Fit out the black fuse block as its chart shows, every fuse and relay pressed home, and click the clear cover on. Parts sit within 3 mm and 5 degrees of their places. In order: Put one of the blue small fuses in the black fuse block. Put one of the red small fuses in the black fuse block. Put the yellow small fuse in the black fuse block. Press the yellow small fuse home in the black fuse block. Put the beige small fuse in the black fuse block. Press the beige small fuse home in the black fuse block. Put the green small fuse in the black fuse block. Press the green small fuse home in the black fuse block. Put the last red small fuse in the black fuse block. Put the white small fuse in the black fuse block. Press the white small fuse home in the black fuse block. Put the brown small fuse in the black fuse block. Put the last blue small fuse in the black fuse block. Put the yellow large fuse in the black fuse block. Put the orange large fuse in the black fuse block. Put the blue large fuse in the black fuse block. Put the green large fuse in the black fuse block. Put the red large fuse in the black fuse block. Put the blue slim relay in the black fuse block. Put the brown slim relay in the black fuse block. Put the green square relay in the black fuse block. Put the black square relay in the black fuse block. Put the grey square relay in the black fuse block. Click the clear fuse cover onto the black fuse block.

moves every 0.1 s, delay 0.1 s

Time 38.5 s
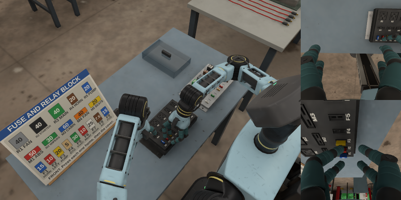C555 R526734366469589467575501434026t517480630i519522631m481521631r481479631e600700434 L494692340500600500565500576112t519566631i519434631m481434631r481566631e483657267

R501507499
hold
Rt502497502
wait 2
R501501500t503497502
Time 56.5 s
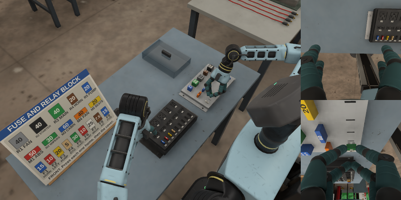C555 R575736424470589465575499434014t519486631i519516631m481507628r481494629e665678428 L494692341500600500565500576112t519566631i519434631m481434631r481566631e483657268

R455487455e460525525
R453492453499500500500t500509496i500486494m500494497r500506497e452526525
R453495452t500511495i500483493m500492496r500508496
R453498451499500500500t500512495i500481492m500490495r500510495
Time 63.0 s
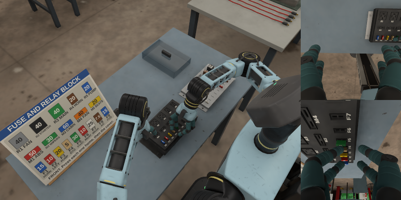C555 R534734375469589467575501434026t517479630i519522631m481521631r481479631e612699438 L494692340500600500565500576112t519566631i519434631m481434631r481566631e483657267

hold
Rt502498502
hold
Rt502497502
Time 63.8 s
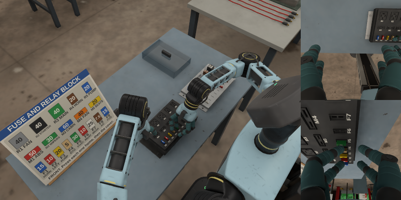C555 R534734375469589467575502434025t518480630i519522631m481521631r481479631e612699437 L494692340500600500565500576112t519566631i519434631m481434631r481566631e483657268

R503493502t503496502
R505486506t502496502
R515484516
R528488529t498501499
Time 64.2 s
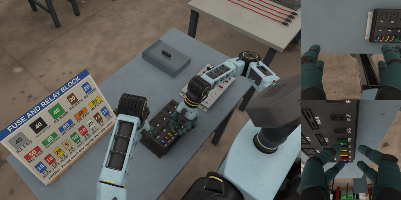C555 R536731377470589466575500434030t521476633i519522631m481521631r481479631e614698438 L493692341500600500565500576112t519566631i519434631m481434631r481566631e483657268

R540494542t498503498
R546499549
R548500553
R549500553
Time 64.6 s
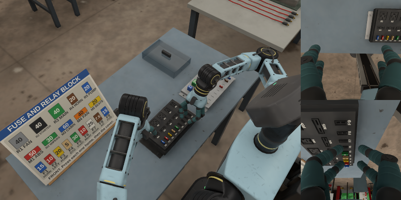C555 R547730390470589466575500434027t519479631i519522631m481521631r481479631e630694440 L494692340500600500565500576112t519566631i519434631m481434631r481566631e483657267

R548500554
R549500553
R549500553
R549500554
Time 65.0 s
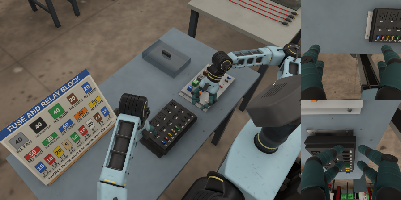C555 R563730408470589466575500434026t519479631i519522631m481521631r481479631e653686434 L494692341500600500565500576112t519566631i519434631m481434631r481566631e483657267

R549500554
R549499554
R548501553e524484479
R548504553
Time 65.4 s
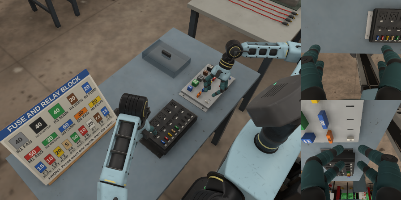C555 R580730429470589466575500434026t519479631i519522631m481521631r481479631e669674424 L494692341500600500565500576112t519566631i519434631m481434631r481566631e483657267

R542513546
R532525534
R520531521
R511530510
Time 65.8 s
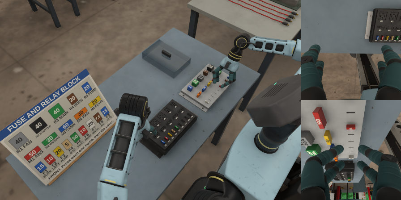C555 R591735441469589465575500434026t519479631i519522631m481521631r481479631e672673421 L494692341500600500565500576112t519566631i519434631m481434631r481566631e483657267

R505525503
R502518500
R501512499
hold
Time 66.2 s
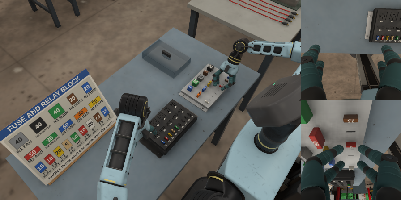C555 R592743443470589466575500434026t519479631i519522631m481521631r481479631e671674422 L494692341500600500565500576112t519566631i519434631m481434631r481566631e483657268

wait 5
R500499498
hold
hold
hold
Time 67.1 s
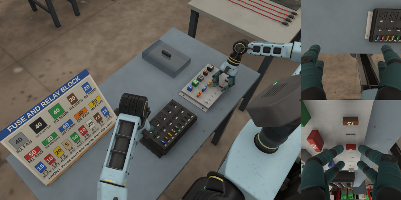C555 R592744443470589466575500434026t519479631i519522631m481521631r481479631e671674422 L494692341500600500565500576112t519566631i519434631m481434631r481566631e483657268

R500499499t500505500i500495500m500495500r500506500
R500499499499500501500t500503500i500498500m500498500r500502500
Rt500506498i500490497m500491497r500510497
Rt500504500i500496500m500496500r500505500
hold
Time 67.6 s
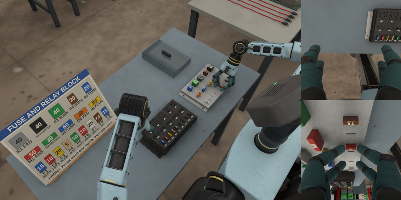C555 R592744443470589465575500434019t519482630i519518630m481518630r481483631e671674422 L494692341500600500565500576112t519566631i519434631m481434631r481566631e483657268

Rt500497501i500503501m500499501r500502501
Rm500497501r500503501
hold
Rt500499500m500496500
